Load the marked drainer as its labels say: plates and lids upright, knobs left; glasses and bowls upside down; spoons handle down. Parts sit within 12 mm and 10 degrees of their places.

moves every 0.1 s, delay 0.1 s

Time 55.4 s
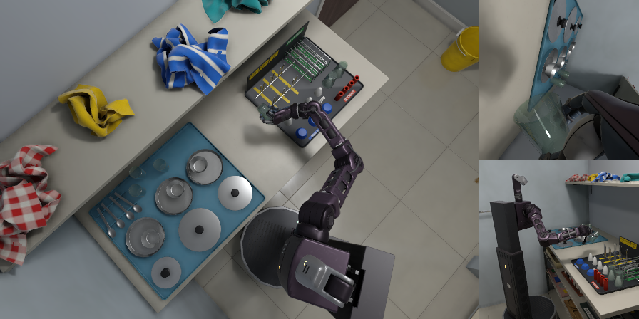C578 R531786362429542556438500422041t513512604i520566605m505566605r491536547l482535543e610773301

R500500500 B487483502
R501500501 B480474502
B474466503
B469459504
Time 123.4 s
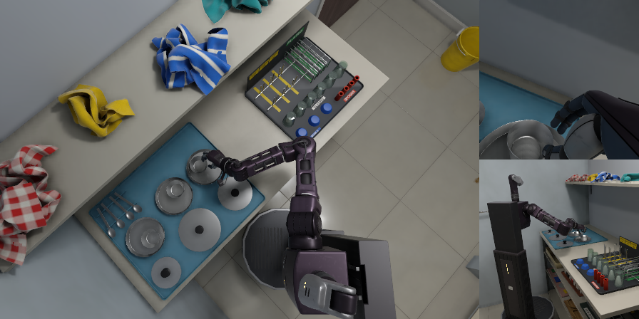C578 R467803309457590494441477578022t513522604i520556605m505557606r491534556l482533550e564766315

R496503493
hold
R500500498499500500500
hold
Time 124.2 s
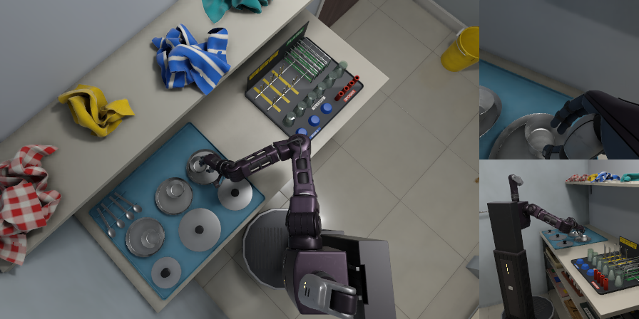C578 R465805305462592488438485577022t513522604i520556605m505557606r491534556l482533550e560765316

R496516496
R495523495
R494526495e495518492
R494522496e496516492
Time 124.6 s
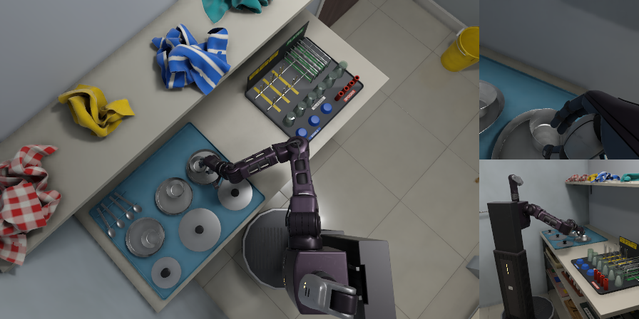C578 R464809304462592488438485577022t513522604i520556605m505557606r491534556l482533550e559769314

R495517498e497511494
R498509499
R499504499501500500500
R500500499
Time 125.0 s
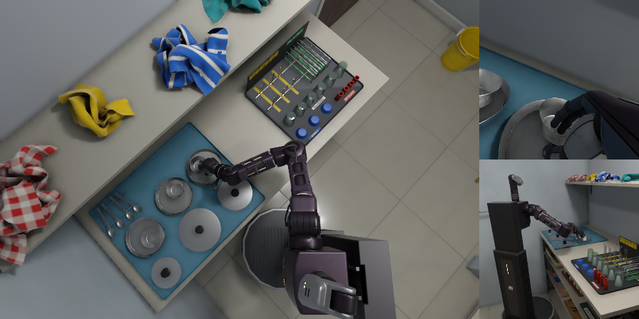C578 R462818304462592488438485577022t513522604i520556605m505557606r491534556l482533550e558774312

hold
hold
hold
hold
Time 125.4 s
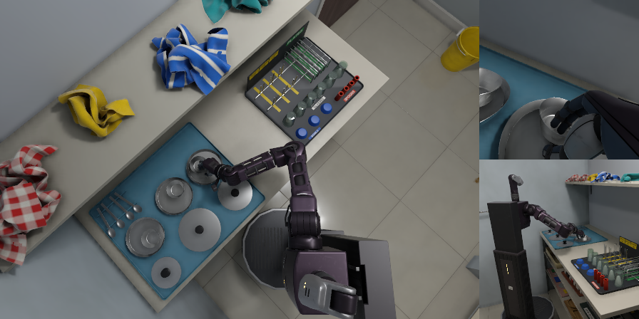C578 R462818304462592489438484577022t513522604i520556605m505557606r491534556l482533550e558774312

R501499499
hold
hold
hold
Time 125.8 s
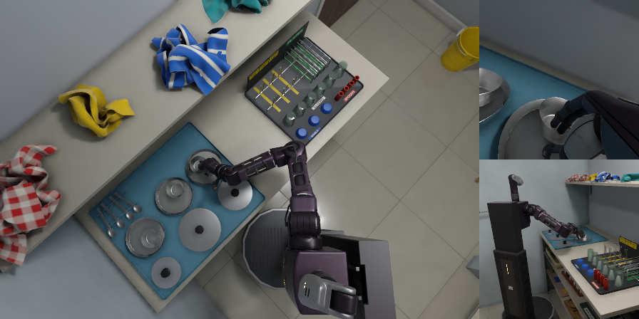C578 R463818304462592489438484577022t513522604i520556605m505557606r491534556l482533550e558774312

Rt500505500i500496500m500494499
hold
Ri500496500m500494500
Rt500504500i500496500m500495500
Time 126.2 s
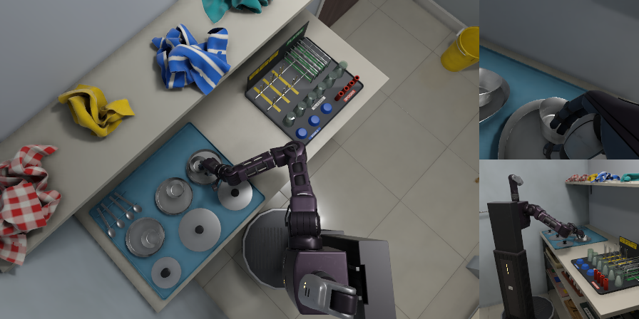C578 R463818304462592489438484577018t513524604i520554605m505554605r491534556l482533550e558774312

Rt500504500i500496500m500495500
Rt500504500i500496500m500495500
Rt500504500i500496500m500495500
Rt500504500i500496500m500495500
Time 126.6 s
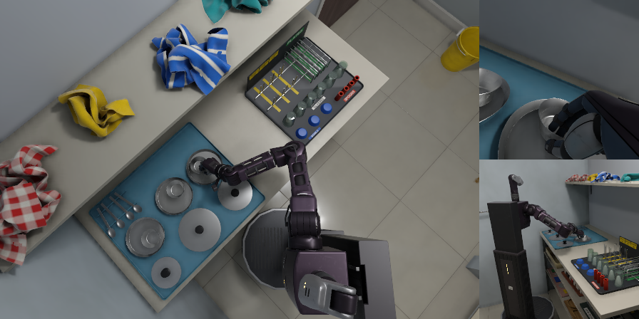C578 R463818304462592489438484577006t513529604i520549605m506547605r491534556l482533550e558774312

Ri500495500m500499500
Rt500499500i500495500
Rt500507498i499498499m499495498
Rt501518493i498494497m499490495r500500498l501500498
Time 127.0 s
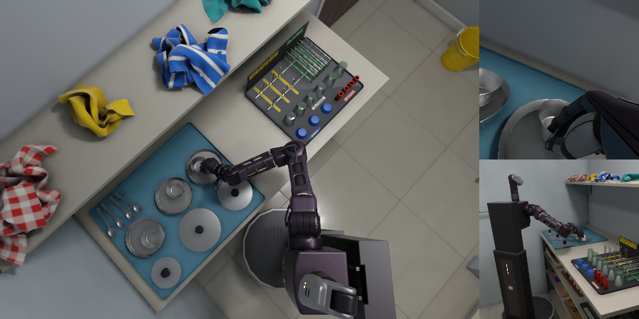C578 R463818304462592489438484577002t513531605i520545606m506545606r491534556l482533550e558774312

Rt502523490i498493496m499488494
Rr500500497
Ri498492497l501500498
Rr500500498
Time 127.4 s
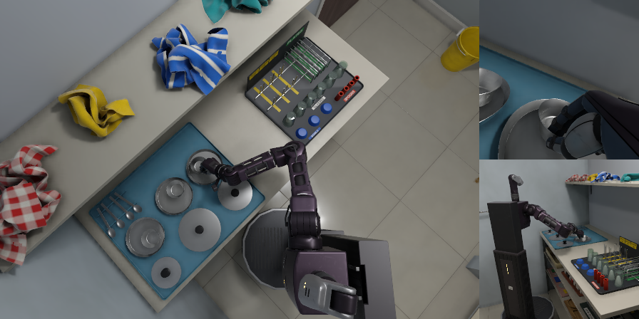C578 R463818304462592489438484577000t513533604i520544605m508544605r492534554l482533548e558774312

Rr500500498l501500498
hold
Rm497489494r500500498l500500498
Rr500500498l501499499
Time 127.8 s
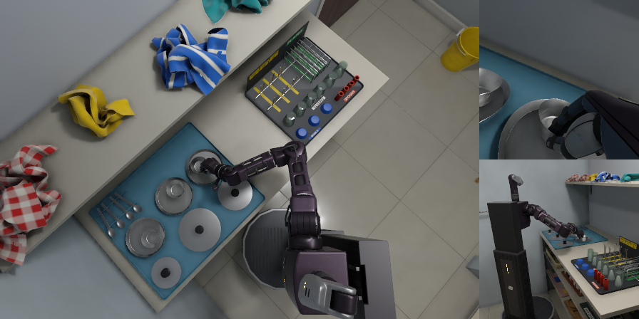C578 R463818304462592489438484577000t513533604i519544605m507544605r492534552l483533546e558774312

Ri499492496
hold
hold
hold
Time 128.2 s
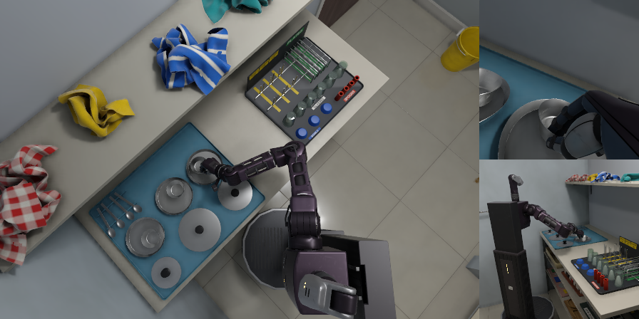C578 R463818304462592489438484577000t513533604i520544605m507544605r492533550l483532545e558774312

hold
hold
hold
hold
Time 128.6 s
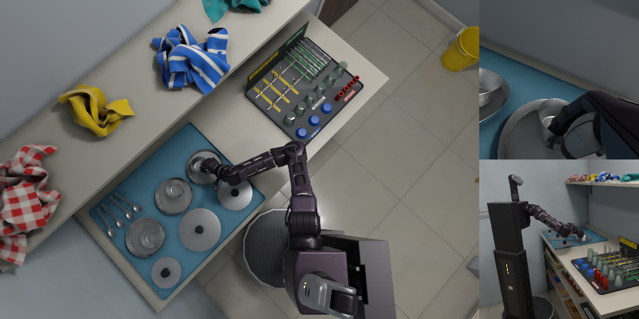C578 R463818304462592489438484577000t513533604i520544605m507544606r492533550l483532545e558774312

hold
R500490499
R499478499
R497465501501501501500
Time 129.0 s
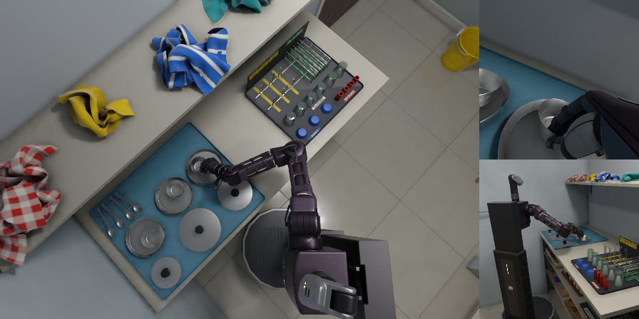C578 R463817304462592489438484577000t513533604i520544605m507544606r492533550l483532545e558773312

R495457504e494474512
R491452508503502503500e491472512
R486450512504503504500e488475510
R484450515505505505500e485479507
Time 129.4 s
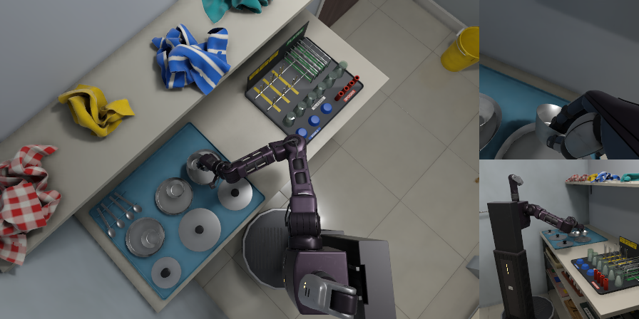C578 R461804305461591490439482578000t513533604i521544605m507544606r492533550l483532545e556764317

R484453518506506505500e487481506
R488466519507507507500e492490503
R493481518508508507500
R498496513506508506500
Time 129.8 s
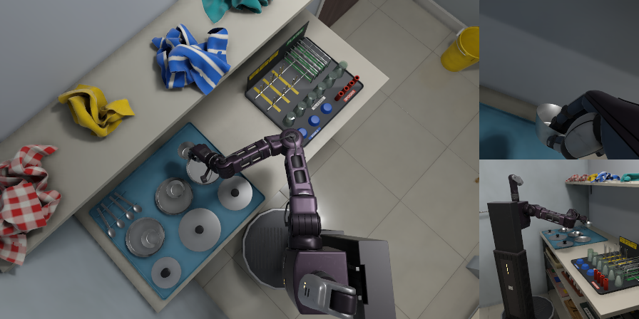C578 R454783313453588501448471580000t513533604i521544605m507544606r492533550l483532545e551757319

R500504509504506504500
R501505504502503503500
hold
R500500498
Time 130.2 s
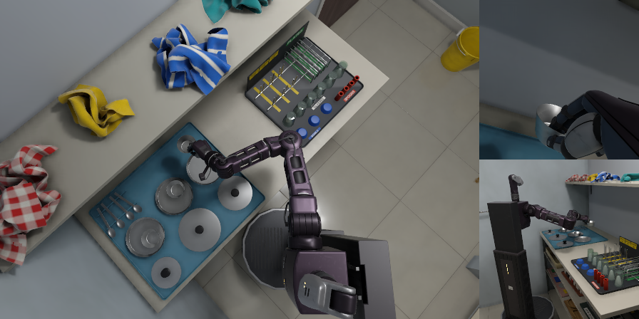C578 R454783318448585510456463582000t513533604i521544605m507544606r492533550l483532545e551760318

hold
hold
B499499498
B496495490
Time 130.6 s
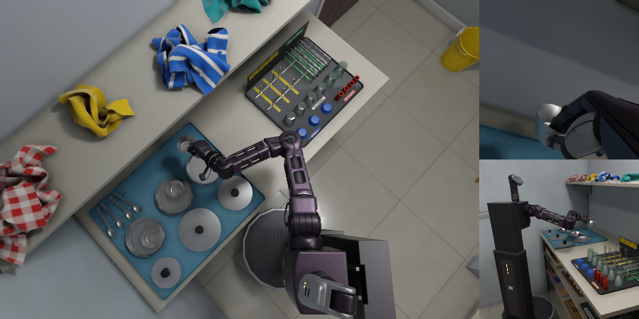C578 R454783318447584511457463582000t513533604i521544605m507544606r492533550l483532545e551761318

B491489479
B486483467
B482478457
B478474448
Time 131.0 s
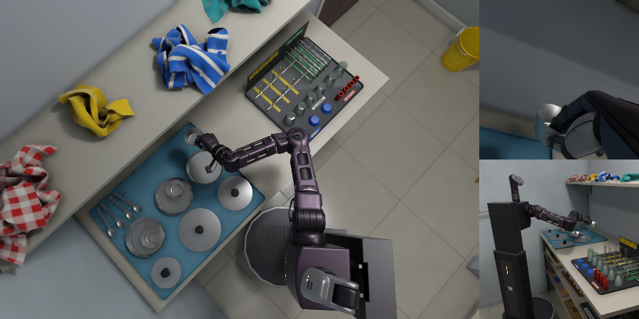C578 R461783326448585513461463584000t513533604i521544605m507544606r492533550l483532545e561761323

B475470441
B471466433
B469464428
B467463424
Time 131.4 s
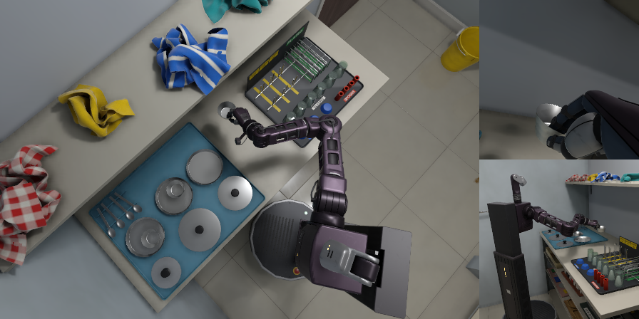C578 R499783359452584523477463590000t513533604i521544605m507544606r492533550l483532545e594761336

B466462422
B466462421
B467462423
B468464426
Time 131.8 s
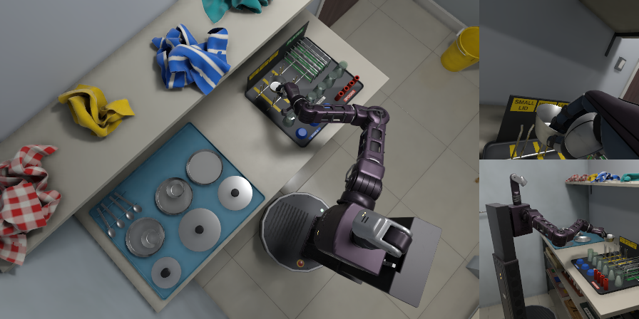C578 R553783388458584533499463593000t513533604i521544605m507544606r492533550l483532545e639761343

B470466430
B473469437
B476472444
B480476453
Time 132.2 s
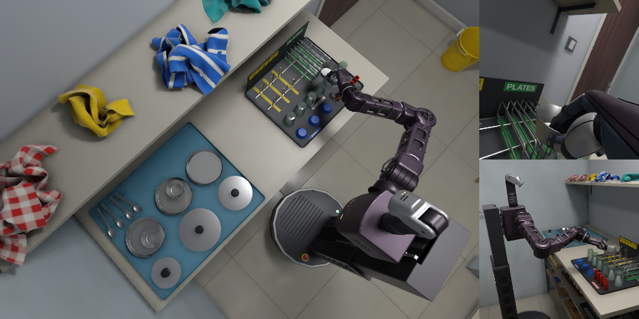C578 R606783402466584542519463591000t513533604i521544605m507544606r492533550l483532545e681761340

B484481462
B489486473
B494492484
R497500500500500499500
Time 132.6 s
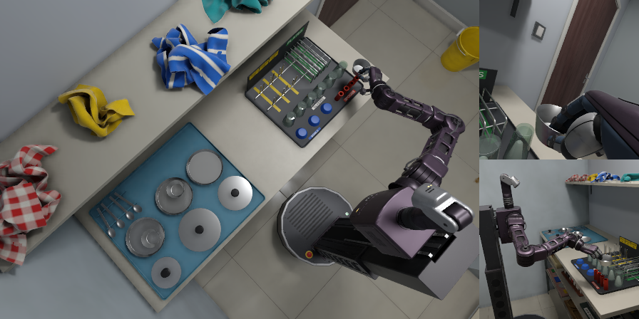C578 R638783405471584545530463588000t513533604i521544605m507544606r492533550l483532545e704761335

hold
hold
hold
hold
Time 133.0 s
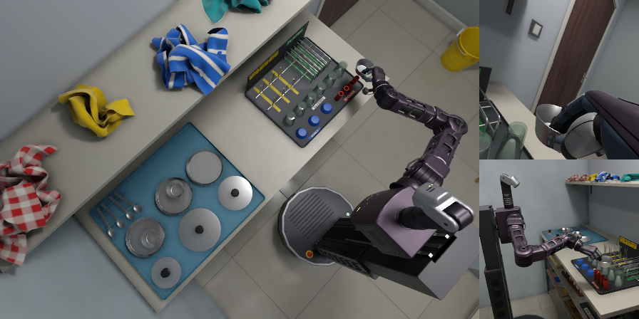C578 R639783405472585546530463588000t513533604i521544605m507544606r492533550l483532545e706760334

hold
R499499499
hold
hold
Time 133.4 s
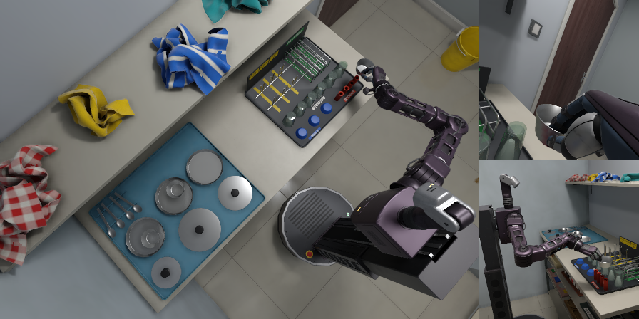C578 R639783405472585546530463588000t513533604i521544605m507544606r492533550l483532545e706760334

R500509499500500499500
R500519499500501498500
R500528499500501498500
R500532499500501498500
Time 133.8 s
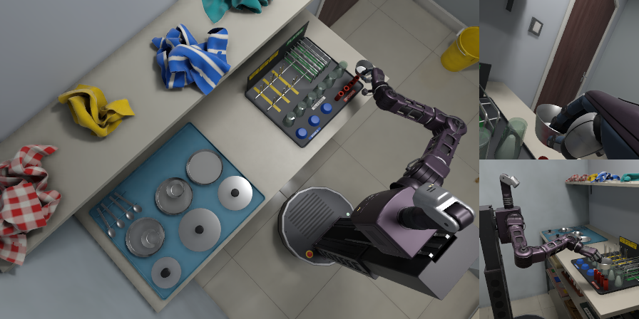C578 R640786405473585545530463588000t513533604i521544605m507544606r492533550l483532545e705763334

R500531499
R499526499e497513495
R499520499
R499515499
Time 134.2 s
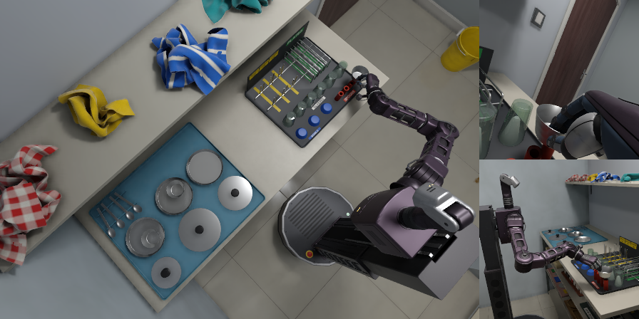C578 R640799405475585546530462587000t513533604i521544605m507544606r492533550l483532545e703770331

R499508499
hold
R500500499
hold
